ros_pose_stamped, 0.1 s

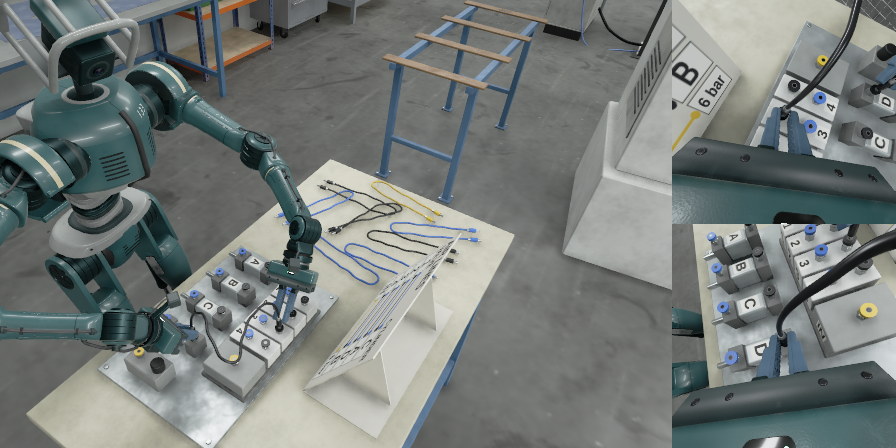R 414 -238 91, 19 64 -75, 96 -28 0, 11. L 584 -115 102, 3 -66 -75, -100 -6 1, 12. Base. Camera 929 -762 1038, -25 71 -66, 92 38 6
right_pose: {position: {x: 0.4140, y: -0.2377, z: 0.0909}, orientation: {x: -0.747, y: -0.560, z: -0.287, w: 0.212}}
right_gripper: {position: 0.0114}
left_pose: {position: {x: 0.5841, y: -0.1154, z: 0.1016}, orientation: {x: 0.681, y: -0.641, z: 0.255, w: 0.245}}
left_gripper: {position: 0.0117}
base: {forward: 0.0000, left: 0.0000, turn_left: 0.000}

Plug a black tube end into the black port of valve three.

right_pose: {position: {x: 0.4140, y: -0.2377, z: 0.0785}, orientation: {x: -0.748, y: -0.560, z: -0.285, w: 0.212}}
right_gripper: {position: 0.0000}
left_pose: {position: {x: 0.5841, y: -0.1156, z: 0.0890}, orientation: {x: 0.682, y: -0.641, z: 0.252, w: 0.245}}
left_gripper: {position: 0.0001}
